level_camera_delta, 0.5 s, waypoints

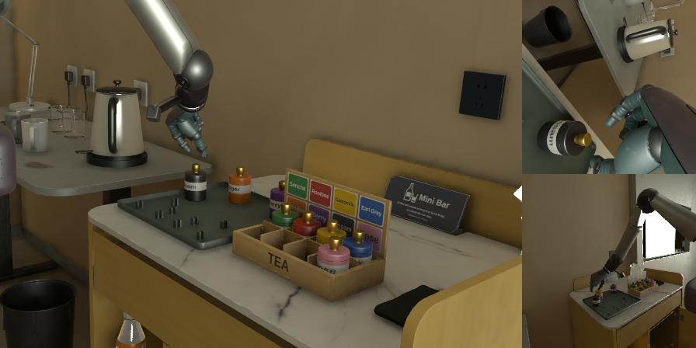R -128 302 1322, 38 87 33, -66 0 75, 24, tips 15 19 124, 15 74 125, 6 43 74, -10 40 66, -21 39 59. Base. Camera 417, 1 25 97, 100 -5 0

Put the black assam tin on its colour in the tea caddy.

R502534501500500500490t500509500i500494500m500500500r500500500l500500500
